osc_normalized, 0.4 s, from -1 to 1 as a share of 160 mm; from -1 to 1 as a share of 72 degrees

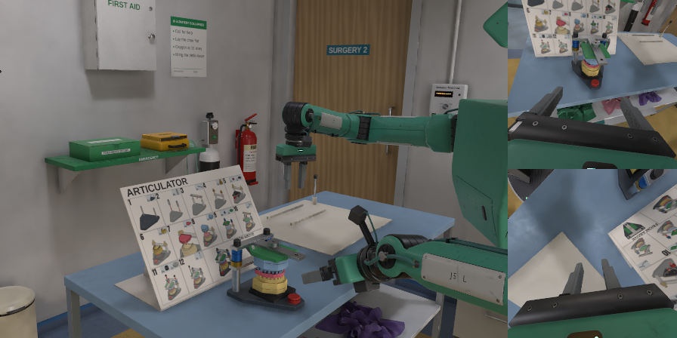R 556 -254 221, 0 1 -100, 87 49 1, 34. L 468 193 151, 51 -70 -50, -82 -58 -1, 107. Base. Camera 537 1056 540, 10 -97 -21, -99 -11 3

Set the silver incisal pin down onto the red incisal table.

[-0.086, -0.581, -0.043, -0.003, 0.004, 0.151, 0.38, 0.003, 0.000, 0.001, -0.002, 0.000, -0.002, -0.94, 0.000, 0.000, 0.000]
